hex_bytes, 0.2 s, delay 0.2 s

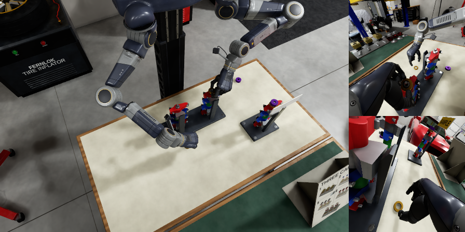R 49 1024 436, -4 99 17, 98 0 21, 33, tips 15 14 124, 15 80 126, 6 44 74, -10 41 66, -21 39 60. L 164 878 635, -46 89 2, 4 1 100, 19, tips 17 -22 106, 17 -69 108, 6 -44 67, -10 -42 60, -22 -40 54. Base. Camera 1094, -2 87 50, 100 2 0

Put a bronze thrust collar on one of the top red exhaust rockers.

800800800800800800A7E800800800800800800800800800800800800800800800800800800800800800D34800800800800800800800800800800800800800800800800800800
